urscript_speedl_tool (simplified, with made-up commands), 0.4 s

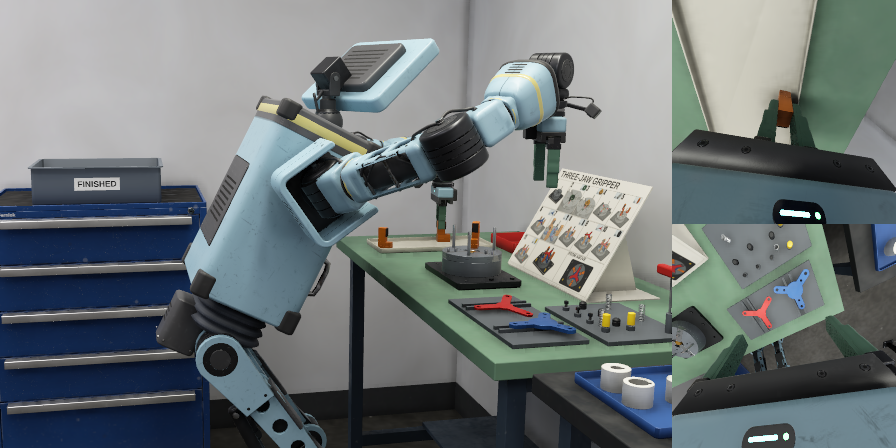R 415 178 1630, 1 100 0, -3 0 -100, 110. L 331 429 2557, -1 100 0, -9 0 100, 17. Base. Camera 487, 0 17 99, 100 -1 0

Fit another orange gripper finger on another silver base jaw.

right: speedl(in_tool([0.000, 0.000, 0.000, 0.00, 0.00, 0.00]), a=5)
right: rq_move(0)
left: speedl(in_tool([0.001, -0.001, -0.163, 0.00, 0.00, 0.00]), a=5)
left: rq_move(233)
set_base([0.000, 0.000, 0.000])
